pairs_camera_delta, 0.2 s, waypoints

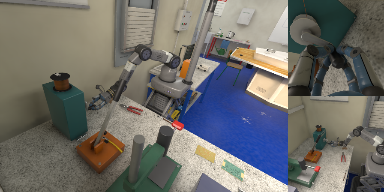R -319 66 888, -69 57 -44, 25 76 60, 14, tips 0 -14 123, 11 0 123, 0 13 123, -18 0 123. Camera 642, 13 -84 -53

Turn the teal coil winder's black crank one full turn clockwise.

position x=+14 y=+3 z=-9 rotation rx=-11.0 ry=+9.4 rz=-7.3 grip=-14 thumb thumb_x=+0 thumb_y=+17 thumb_z=-10 index index_x=-23 index_y=+0 index_z=-15 middle middle_x=-1 middle_y=-24 middle_z=-15 ring ring_x=+26 ring_y=+0 ring_z=-15
